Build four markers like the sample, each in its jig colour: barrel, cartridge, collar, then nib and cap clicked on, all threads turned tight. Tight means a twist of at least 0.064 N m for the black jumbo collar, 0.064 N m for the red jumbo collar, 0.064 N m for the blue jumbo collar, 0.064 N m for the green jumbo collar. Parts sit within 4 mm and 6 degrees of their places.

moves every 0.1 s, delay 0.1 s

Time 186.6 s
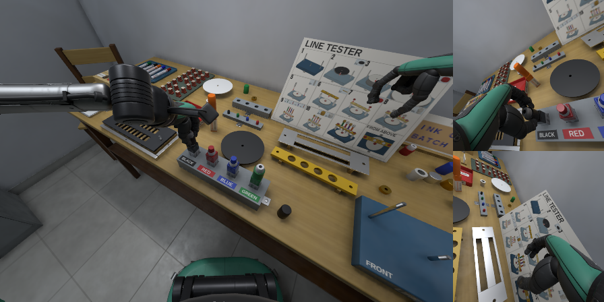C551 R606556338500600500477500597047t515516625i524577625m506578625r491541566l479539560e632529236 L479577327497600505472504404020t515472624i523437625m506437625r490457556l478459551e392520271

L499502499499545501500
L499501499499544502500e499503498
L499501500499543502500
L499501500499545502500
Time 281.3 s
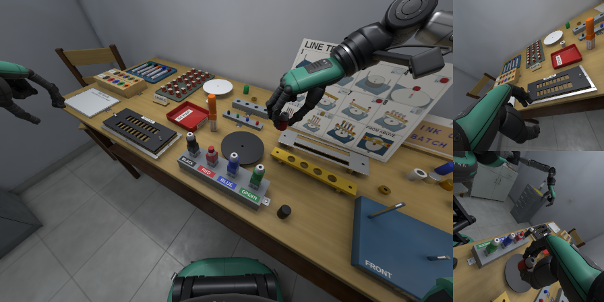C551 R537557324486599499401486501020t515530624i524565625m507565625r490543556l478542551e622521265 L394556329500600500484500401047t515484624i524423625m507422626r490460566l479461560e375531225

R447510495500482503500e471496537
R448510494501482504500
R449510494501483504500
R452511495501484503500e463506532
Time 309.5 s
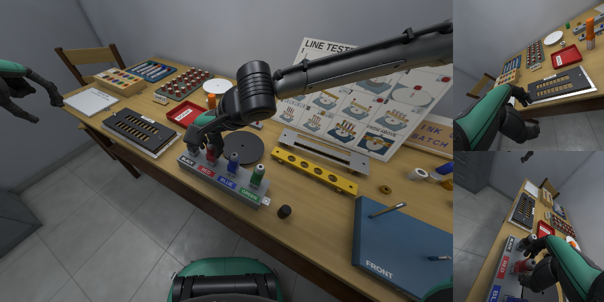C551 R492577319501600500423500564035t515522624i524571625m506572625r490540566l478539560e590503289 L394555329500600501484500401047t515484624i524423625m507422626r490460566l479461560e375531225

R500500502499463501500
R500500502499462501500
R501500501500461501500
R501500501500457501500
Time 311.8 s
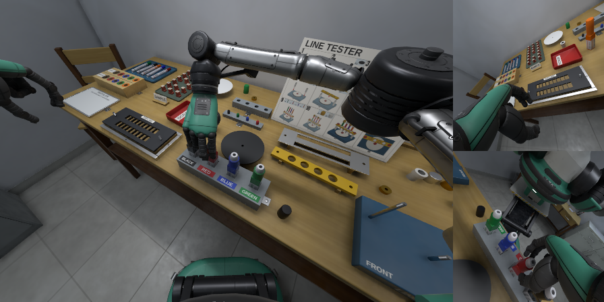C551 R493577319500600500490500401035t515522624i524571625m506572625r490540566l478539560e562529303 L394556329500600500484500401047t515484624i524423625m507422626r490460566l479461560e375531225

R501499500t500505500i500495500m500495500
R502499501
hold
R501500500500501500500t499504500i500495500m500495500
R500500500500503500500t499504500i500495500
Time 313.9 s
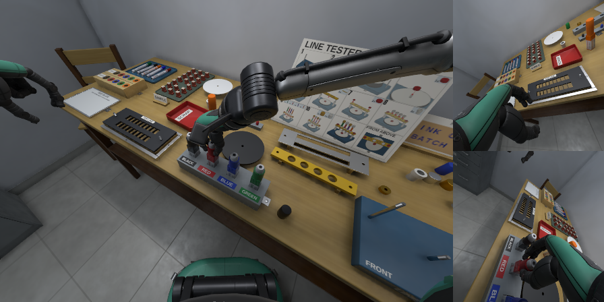C551 R493578319500600499433500574019t516529624i524562625m506565625r491541557l479541552e592507290 L394556329500600501484500401047t515484624i524423625m507422626r490460566l479461560e375531225

R499499501500551499500e460490513
R499499501501552499500t500514496r500501499
R500499501501552499500e450494511
R500499501500552499500
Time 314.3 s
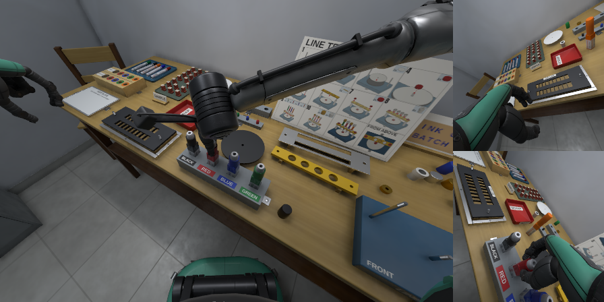C551 R493577319500600500492500600019t515529624i524561625m506565625r490542557l478542551e578504295 L394555328500600500484500401047t515484624i524423625m507422626r490460566l479461560e375531225

R500500500500552499500e451498505
R501500500500552499500e456499502
R501500501500552499500
R500500500499551499500e467508501 Le500499501
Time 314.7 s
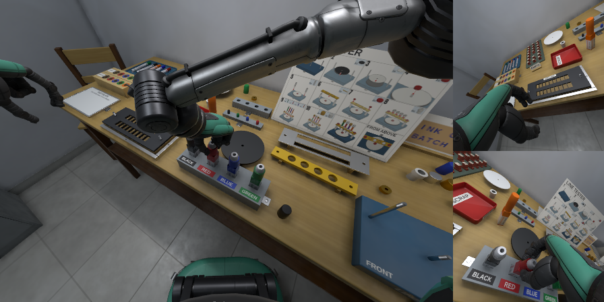C551 R493577320500600500564500577019t514529624i524561625m506565626r490542556l478542551e558504298 L394555329500600500484500401047t515484624i524423625m507422626r490460566l479461560e375531225

R500501499499546499500e473506499
R501499500500536500500e484512502
R501499500500529500500e493521506
R501501499500526499500t501512497i499497499m500492497r500501500e489500498
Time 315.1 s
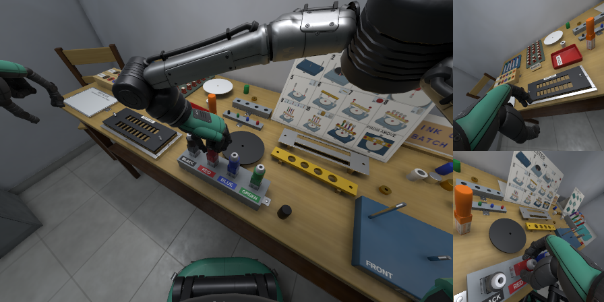C551 R493577320500600500598500521019t514529624i524561625m506565626r490542556l478542551e547508298 L394556329500600500484500401047t515484624i524423625m507422626r490460566l479461560e375531225

R501502499500525499500t501510498i499498499m500493497e474465481
R501499500500526500500e465449468
R501498500500522500500t501511497i499496499e469467473
R501498501500511500500t502513497m500492497
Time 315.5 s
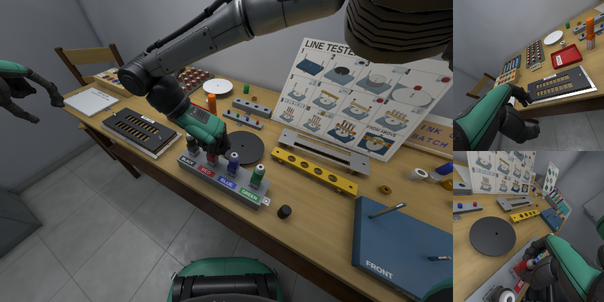C551 R493578320500600500598500478020t514529624i523562625m506565625r490543556l478542551e537499292 L394556329500600500484500401047t515484624i524423625m507422626r490460566l479461560e375531225

Rt501512497
Rt501510497i500497499m500493497
R500499499500500500500m499493497
hold
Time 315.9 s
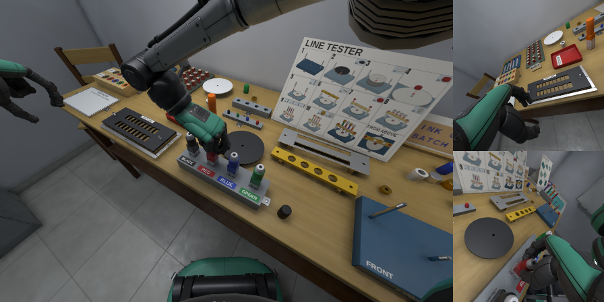C551 R493577320500600500596500473020t515529624i524562625m507565625r490543556l478542551e533496288 L394555329500600500484500401047t515484624i524423625m507422626r490460566l479461560e375531225

R500499499
hold
Rt501508499i499498500m500495498
R500500500500497500500t500503500i500499500m500498500
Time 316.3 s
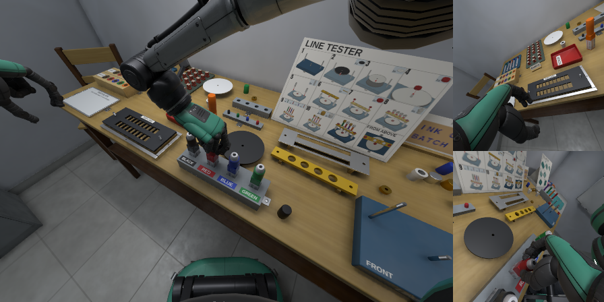C551 R493577320500600500596500472019t515529624i524562625m506565625r490543556l478542551e534496288 L394555329500600500484500401047t515484624i524423625m507422626r490460566l479461560e375531225

R500500500500492500500t500499500i500501500m500501500
R500500499500478500500m500501500e514503507
R500500499499462500500t500498499i500502499m500502499e528510515
R500500500499455501500t500498500i500503500m500502500e534517519
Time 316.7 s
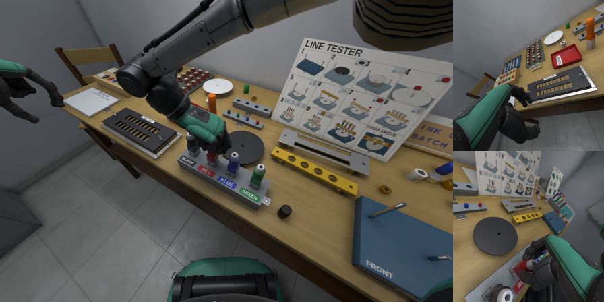C551 R493578320500600500599500488022t515527624i524563625m506566626r490543556l478542551e536496290 L394556329500600500484500401047t515484624i524423625m507422626r490460566l479461560e375531225

R499500500500454501500t500495500i500507500m500505500r500500501l500500501e532513514
R499499500501453501500t500494500i500507500m500505500r500498503l500499504
R499499499501453501500t500494500i500506500r500497504l500499503e529497502
R500499499500454501500t500498500r500499505l501498505
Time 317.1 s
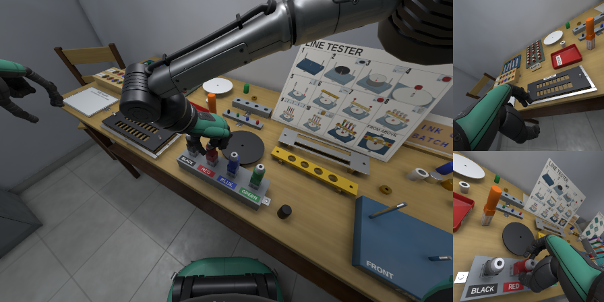C551 R493577320500600500579500562034t515522624i524570625m506571625r490542558l478541553e550500295 L394555329500600500484500401047t515484624i524423625m507422626r490460566l479461560e375531225

R500501500500454501500t500501500r500499503l500500503
R501500500500454500500r500500502l500500503e537494495
R501500499500455500500r500500502l500500502
R500500499500461501500r500500502
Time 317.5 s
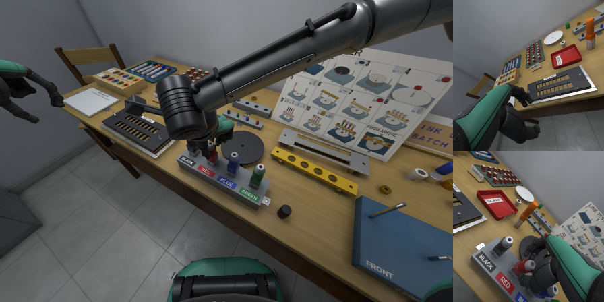C551 R493577320500600500521500598035t515521624i524572625m506572625r490540562l478540557e565498294 L394556329500600500484500401047t515484624i524423625m507422626r490460566l479461560e375531225

R500500499500470501500r500500502e529503495
R501500500500483500500r500500502l500500501
Rr500500502
hold
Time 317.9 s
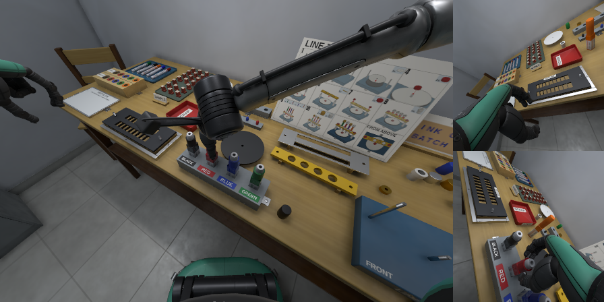C551 R493578320500600500484500599035t515522624i524572625m506572625r490540564l478540558e577499293 L394555329500600501484500401047t515484624i524423625m507422626r490460566l479461560e375531225

hold
Rl501499501
hold
Rt500502500i500499500m500498500
R499499499t500504500i500496500m500495500
R499499498t500504500
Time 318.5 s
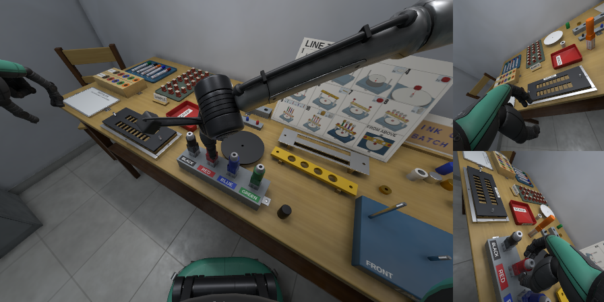C551 R493578320500600500484500599035t515522624i524572625m506572625r490540566l479539560e577499293 L394556329500600500484500401047t515484624i524423625m507422626r490460566l479461560e375531225

Rt500504500i500496500m500495500
Rt500504500i500496500m500495500
R500500500500503500500m500495500
R500500500500508500500t500504500i500496500m500495500
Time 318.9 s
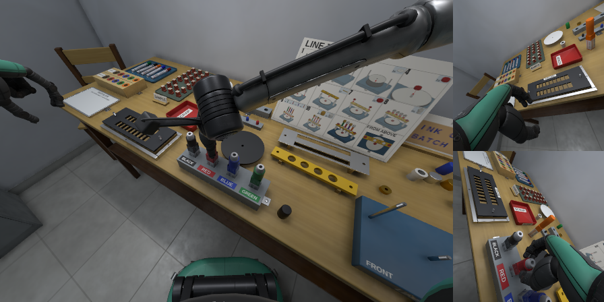C551 R493577319500600500484500599024t515527624i524567625m506566625r490540566l479539560e577499293 L394556329500600500484500401047t515484624i524423625m507422626r490460566l479461560e375531225

R500500500500523500500t500499500i500496500m500500499e479495503
R500500500500539500500i500496500m500501499
R499499500500547499500t500504499i499500500m500497499
R500499500500549499500t501512497i499499499m500494498r500500498l500500498e457504505
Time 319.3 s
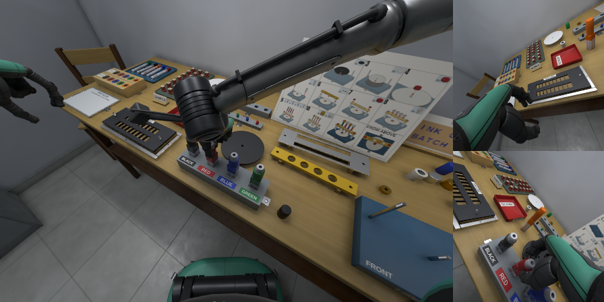C551 R492578319499600500518500598023t515526625i524563625m506564625r490540566l479539560e568498294 L394555329500600500484500401047t515484624i524423625m507422626r490460566l479461560e375531225

R500499500500549499500t502517496i499496499m500491498r500500497
R501500500500549499500i499494498l501500497
R501500500500549499500m500491497r500500497
R500499500500548499500i499494498r500500497l501501497e480527509
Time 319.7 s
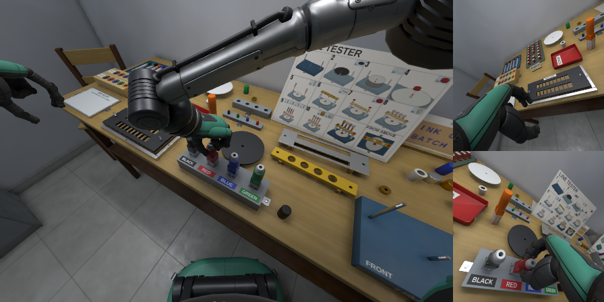C551 R492578319499600500573501568020t514529624i524563625m506564626r490540564l479539558e552502296 L394556329500600500484500401047t515484624i524423625m507422626r490460566l479461560e375531225

R501499499500541499500m499490496e488530509
R501500499500531500500t506514496r500500497l500500498e492513503
R501499499501517500500t508515496l500500498
R500499499501506500500t509515496r500501497l500500498
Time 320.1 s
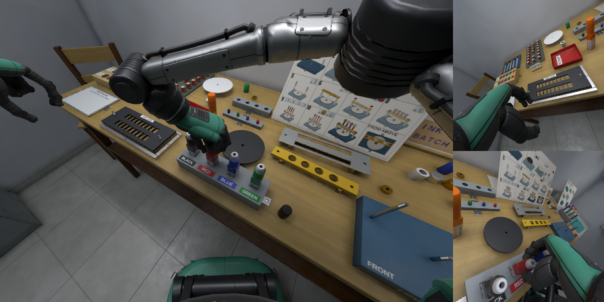C551 R493577318500600499600500510019t511529624i524562625m506564626r490540561l479540555e546510298 L394555328500600500484500401047t515484624i524423625m507422626r490460566l479461560e375531224

hold
Rt508515496l500501498
Rt507512497i499495498m500493497 L501500501t500498500i500502500m499503500
Rt503504499i499498499m500497499l500501500 L507500503t500492500i500505500m499506500
